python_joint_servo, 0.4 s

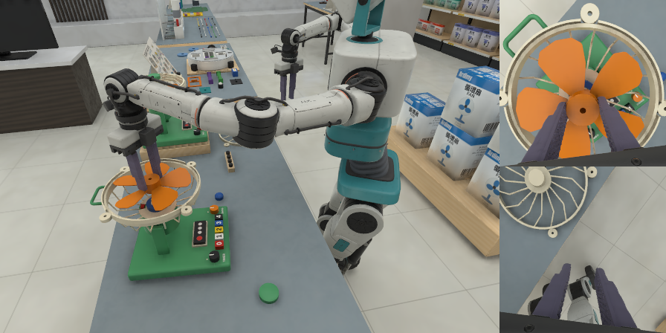R joints 116 68 -115 127 -83 83 -90, 353 -285 211, 0 0 -100, -55 -83 0, 38. L joints 98 54 -89 57 90 -99 -5, 544 485 268, 0 0 -100, -13 -99 0, 48. Torso joints 388. Base. Camera 72 980 756, 28 -76 -59, -94 -33 -2
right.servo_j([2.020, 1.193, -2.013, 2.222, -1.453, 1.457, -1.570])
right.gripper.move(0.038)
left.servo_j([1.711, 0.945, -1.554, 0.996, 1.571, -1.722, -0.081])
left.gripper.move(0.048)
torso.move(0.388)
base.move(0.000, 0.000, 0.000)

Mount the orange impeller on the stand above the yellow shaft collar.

right.servo_j([2.018, 1.182, -2.013, 2.213, -1.449, 1.456, -1.568])
left.servo_j([1.632, 0.952, -1.550, 1.003, 1.567, -1.649, -0.081])
left.gripper.move(0.038)
